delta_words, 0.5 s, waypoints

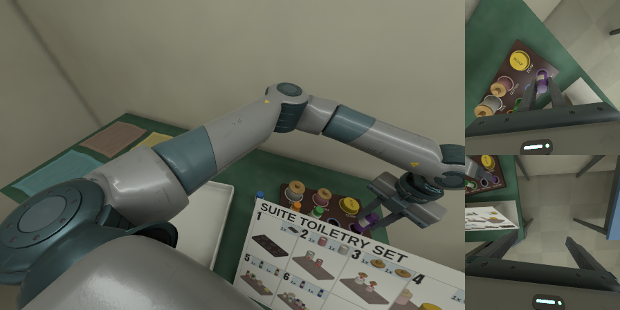R 569 229 -123, 0 100 0, 82 0 -57, 128. L 418 502 202, 0 100 0, 50 0 -87, 29. Base. Head 34 46. Camera 602, 0 72 70, 100 0 0

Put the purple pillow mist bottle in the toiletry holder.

R right 0 tipaway 0 L left 1 down 19 close 5 B500500500 E499500
